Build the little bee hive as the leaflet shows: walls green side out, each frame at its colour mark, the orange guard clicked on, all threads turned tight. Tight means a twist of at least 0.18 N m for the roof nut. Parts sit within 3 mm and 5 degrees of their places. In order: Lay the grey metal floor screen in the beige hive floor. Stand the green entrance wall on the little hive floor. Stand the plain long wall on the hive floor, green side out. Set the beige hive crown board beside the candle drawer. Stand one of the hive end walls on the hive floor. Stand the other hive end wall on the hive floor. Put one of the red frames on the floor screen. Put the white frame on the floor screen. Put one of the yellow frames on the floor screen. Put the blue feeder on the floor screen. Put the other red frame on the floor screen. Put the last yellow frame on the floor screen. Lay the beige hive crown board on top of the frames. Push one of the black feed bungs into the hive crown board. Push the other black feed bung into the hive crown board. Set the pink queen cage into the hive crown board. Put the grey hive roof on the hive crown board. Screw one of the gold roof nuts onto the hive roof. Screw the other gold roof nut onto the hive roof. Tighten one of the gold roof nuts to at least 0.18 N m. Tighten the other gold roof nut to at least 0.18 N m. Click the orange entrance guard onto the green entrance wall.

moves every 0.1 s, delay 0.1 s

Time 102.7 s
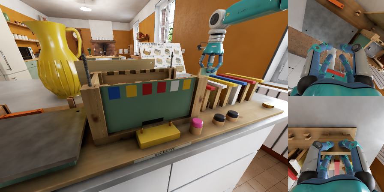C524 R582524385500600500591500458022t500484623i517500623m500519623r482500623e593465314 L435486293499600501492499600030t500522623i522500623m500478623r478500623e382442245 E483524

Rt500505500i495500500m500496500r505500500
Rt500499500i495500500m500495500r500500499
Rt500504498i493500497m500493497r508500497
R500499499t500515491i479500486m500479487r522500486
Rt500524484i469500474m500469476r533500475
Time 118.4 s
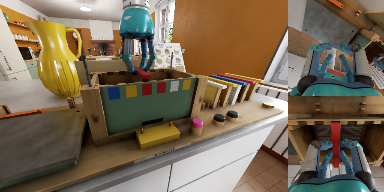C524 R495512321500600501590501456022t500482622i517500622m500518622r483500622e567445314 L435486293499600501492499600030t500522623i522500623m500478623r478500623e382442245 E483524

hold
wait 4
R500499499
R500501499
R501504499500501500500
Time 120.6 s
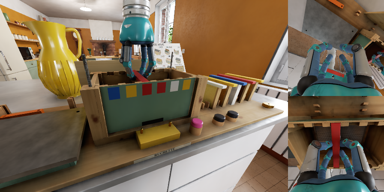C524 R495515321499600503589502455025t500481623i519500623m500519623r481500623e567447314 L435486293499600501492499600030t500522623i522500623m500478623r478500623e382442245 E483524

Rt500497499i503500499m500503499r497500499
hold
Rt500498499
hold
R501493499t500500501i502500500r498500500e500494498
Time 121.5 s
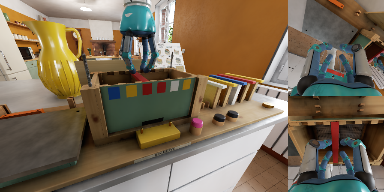C523 R496510321499600503589502455034t500476623i524500623m500524623r476500623e568444313 L435486293499600501492499600030t500522623i522500623m500478623r478500623e382442245 E483524

R538493505m500501500
R551493507499499500500
R558493507499499499500
R561494510
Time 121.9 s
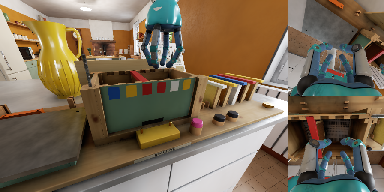C524 R514507324499600502590502456036t500475623i525500623m500525623r475500623e582442311 L435486293499600501492499600030t500522623i522500623m500478623r478500623e382442245 E483524

R561494516499499499500e550500480
R560495523e543502480
R557496530e535504482
R551504532499499500500
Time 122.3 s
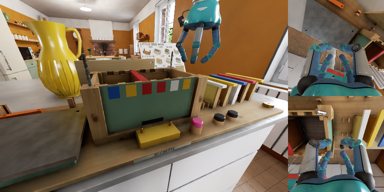C523 R540505333500600501590501457037t500475623i525500623m500525623r475500623e604443304 L435486293499600501492499600030t500522623i522500623m500478623r478500623e382442245 E483524

R543516529
R532523522
R518524512500500499500
R507518504
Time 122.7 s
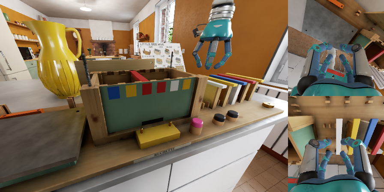C524 R557513344500600500590500457037t500475623i525500623m500525623r475500623e613447300 L435486293499600501492499600030t500522623i522500623m500478623r478500623e382442245 E483524

hold
hold
hold
hold
R500499499
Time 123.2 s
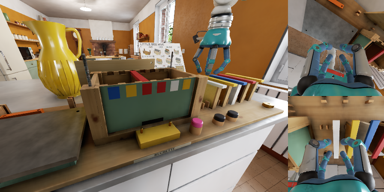C524 R557516345500600500590500457037t500475623i525500623m500525623r475500623e613449300 L435486293499600501492499600030t500522623i522500623m500478623r478500623e382442245 E483524

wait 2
R500502499t500497500i503500500m500503500r497500500
R500506499
R500513500
R501518500
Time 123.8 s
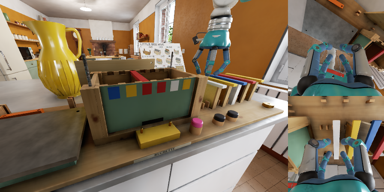C523 R557518345500600500590500457040t500473623i526500623m500527623r474500623e613450300 L435486293499600501492499600030t500522623i522500623m500478623r478500623e382442245 E483524

R501516499
R500509499
R500503499
hold
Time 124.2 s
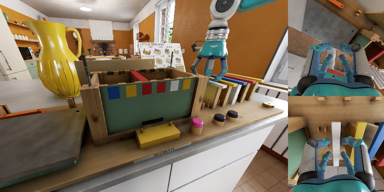C524 R557525345500600500590500457042t500472623i528500623m500528623r472500623e613453301 L436486293499600501492499600030t500522623i522500623m500478623r478500623e382442245 E483524

hold
Rt500505500i496500500m500496500r505500500
hold
Rt500506500i495500500m500496500r506500500
Rt500506500i495500500m500495500r506500500
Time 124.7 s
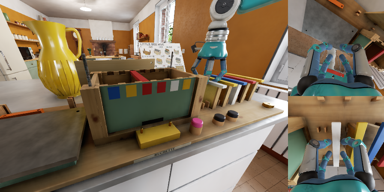C524 R557525345500600500590500457036t500476623i525500623m500525623r476500623e613453302 L435486293499600501492499600030t500522623i522500623m500478623r478500623e382442245 E483524

Rt500505500i495500500r506500500
Rt500505500i495500500m500495500r506500500
Rt500501500i501500500m500498500r506500500
Rt500509495i487500494m500487494r513500493
Rt500518490i475500486m500475486r525500485
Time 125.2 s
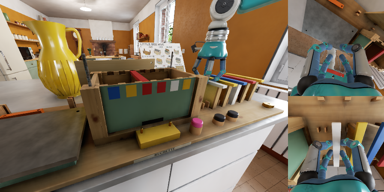C523 R557525345500600500590500457028t500481624i522500624m500522624r481500624e613453302 L435486293499600501492499600030t500522623i522500623m500478623r478500623e382442245 E483524

Rt500524485i466500477m500467478r532500476
R500498499t500522486
R500492499i469500479r530500478
R500482499t500521487
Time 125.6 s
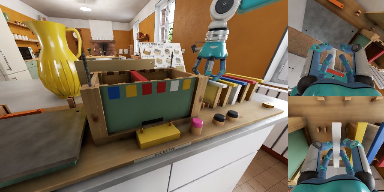C524 R557525345500600500590500457022t500484622i519500622m500519622r484500622e613453301 L435486293499600501492499600030t500522623i522500623m500478623r478500623e382442245 E483524

R500464499i469500480e500485495
R500449498e500480493
R497446496e499482494
R491451492e496483496
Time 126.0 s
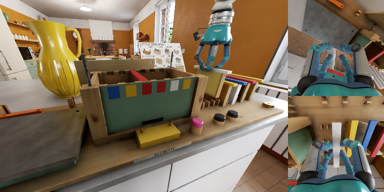C524 R557511345500600500590500457022t500484622i519500622m500519622r484500622e613447299 L435486293499600501492499600030t500522623i522500623m500478623r478500623e382442245 E483524

R479460485
R468469477
R459474471
R452475469
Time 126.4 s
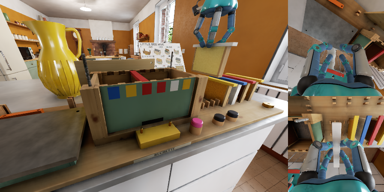C524 R549494339500600500590500457022t500484622i519500622m500519622r484500622e610441299 L435486293499600501492499600030t500522623i522500623m500478623r478500623e382442245 E483524

R442478474e460483514
R434483480e448484516
R439492488
R453502494
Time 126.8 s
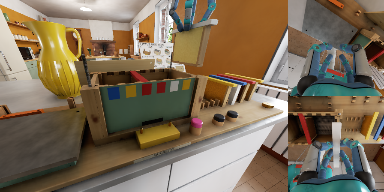C523 R524485328501600500590500457022t500484622i519500622m500519622r484500622e593434305 L436486293499600501492499600030t500522623i522500623m500478623r478500623e382442245 E483524

R475514498
R493526499
R500537500
R501541500i469501479m501469479r529501479
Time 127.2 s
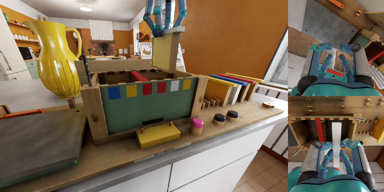C523 R511491327501600500590499457022t500484622i519500622m500519622r484500622e582436309 L435486293499600501492499600030t500522623i522500623m500478623r478500623e382442245 E483524

R500539500i469501479m501469479r529501479
R500532499i469501479m501469479r529501479
R501522499i469501479m502469479r529501479e499507503
R501510499i469501479m502469479r529501479
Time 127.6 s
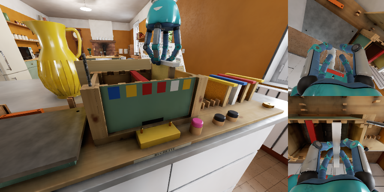C524 R511508327500600500590500457022t500484622i519500622m500519622r484500622e582443312 L435486293499600501492499600030t500522623i522500623m500478623r478500623e382442245 E483524

R500503499i469501479m502469479r529501479
Ri469501479m502469479r529501479
Ri469501479m502469479r529501479
Ri469501479m502469479r529501479
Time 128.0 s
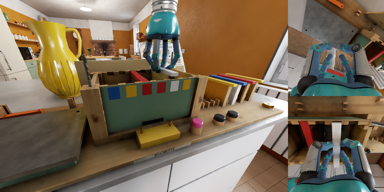C524 R511512327500600500590500457022t500484622i519500622m500519622r484500622e581444312 L435486293499600501492499600030t500522623i522500623m500478623r478500623e382442245 E483524

Ri469501479m502469479r529501479
Ri469501479m502469479r529501479
Ri469501479m502469479r529501479
Ri469501479m502469479r529501479
Ri469501479m502469479r529501479
R500499499i469501479m502469479r529501479
R500501499499501499500i469501479m502469479r529501479
R500503499i469501479m502469479r529501479
R500504499i469501479m502469479r529501479
R501505499i469501479m502469479r529501479
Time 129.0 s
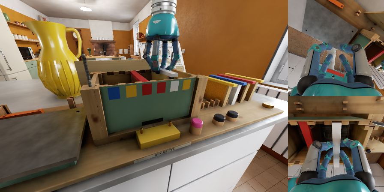C524 R511512327501600499590499456022t500484622i519500622m500519622r484500622e581445312 L435486293499600501492499600030t500522623i522500623m500478623r478500623e382442245 E483524

R501506499t501520488i469501479m502469479r529501480
R500504499i469501479m503469479r529501480
R500502499t501520488i469501479m503469479r529501480
Rt501520488i469501479m503469479r529501480
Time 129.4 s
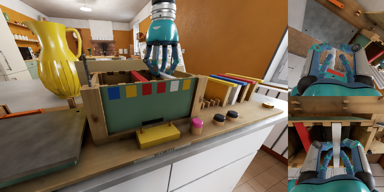C524 R511515327501600499590499456022t500484622i519500622m500519622r484500622e580446313 L435486293499600501492499600030t500522623i522500623m500478623r478500623e382442245 E483524

Rt501520488i469501479m503469479r529501479
Rt501520488i469501479m503469479r529501479
Rt501520488i469501479m503469479r529501480
Rt501520488i469501479m503469479r529501480
Rt501520488i469501479m503469479r529501480
Rt501520488i469501479m503469479r529501480
Rt501520488i469501479m503469479r529501480
Rt501516492i475501486m502475486r523501486
Rt500505497i491500496m501491496r509500496
Rt500499500i501500500m500501500r499500500
Rt500498500i502500500m500502500r498500500
Rt500497500i503500500m500503500r497500500
Rt500497500i503500500m500503500r497500500
Rt500497500
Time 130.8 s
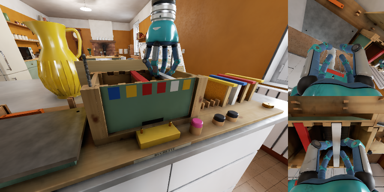C524 R511515327501600499590499456029t500480622i522500622m500523622r480500623e581446313 L435486293499600501492499600030t500522623i522500623m500478623r478500623e382442245 E483524

Ri502500500m500502500
Rt500498500i501500500m500501500r497500500
Rt500498500r497500500
R500497499t500498500r497500500
R500489499
R503481499t500498501i501500501m500500501
R515480499
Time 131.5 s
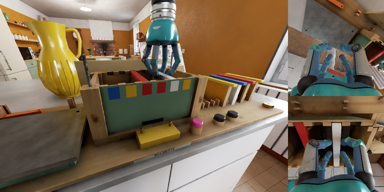C524 R511514327501600499590498456035t500476622i524500622m500525622r476500623e581445313 L435486293499600501492499600030t500522623i522500623m500478623r478500623e382442245 E483524

R529484499r499500500
R543487499
R550489500
R546492505
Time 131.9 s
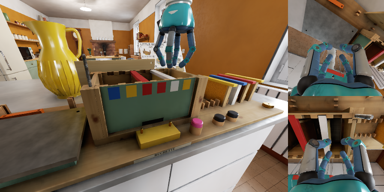C524 R523507327501600499590499456037t500475623i526500623m500525623r475500623e592442309 L435486293499600501492499600030t500522623i522500623m500478623r478500623e382442245 E483524

R538496512500499500500
R539498520e526502486
R546498526e525502485
R551498529501500500500
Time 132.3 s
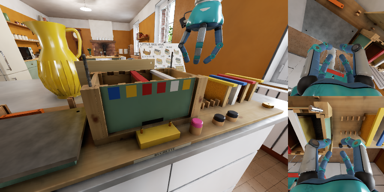C524 R541505332501600499590499457037t500475623i526500623m500525623r475500623e607443302 L435486293499600501492499600030t500522623i522500623m500478623r478500623e382442245 E483524

R551502529
R545514526
R537526522
R525525514
